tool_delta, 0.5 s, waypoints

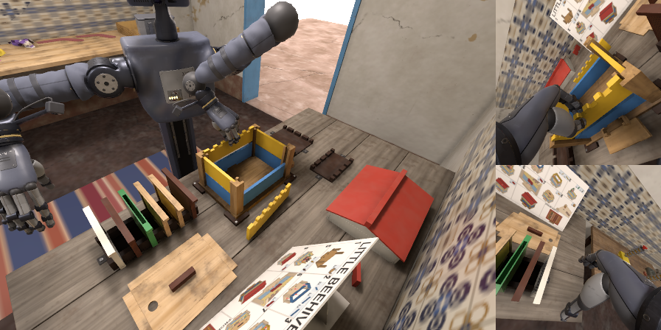R -423 412 309, 0 100 0, 49 0 -87, 96, tips 15 -12 123, 21 106 124, 4 106 125, -13 107 122, -28 104 102. L -45 484 659, 26 95 18, -71 6 70, 6, tips 15 -36 124, 24 -56 126, 6 -57 125, -10 -43 56, -22 -42 51. Base. Camera 635, 3 67 74, 100 -4 0

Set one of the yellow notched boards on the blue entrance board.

R500499500t500500500 L504501513499499501494t501492497i500504498m500504498r500500500l500500501 B500500500
